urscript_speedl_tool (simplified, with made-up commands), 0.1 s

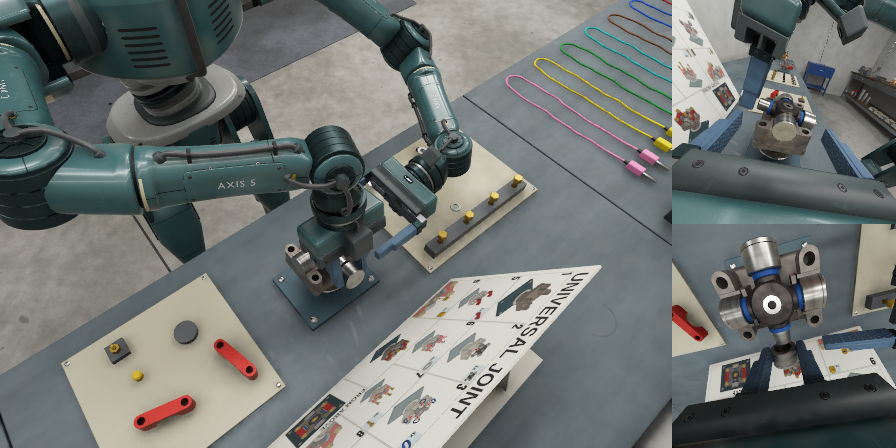R 24 585 307, 12 98 -15, 79 0 62, 34. L 40 594 393, -78 14 -60, -61 0 79, 110. Base. Camera 716, 1 83 55, 100 -1 0

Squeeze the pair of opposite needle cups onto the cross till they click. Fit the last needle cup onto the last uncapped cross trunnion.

right: speedl(in_tool([0.012, 0.008, 0.000, -0.01, 0.00, -0.04]), a=5)
right: rq_move(191)
left: speedl(in_tool([0.000, 0.000, 0.000, 0.00, 0.00, 0.00]), a=5)
left: rq_move(0)
set_base([0.000, 0.000, 0.00])
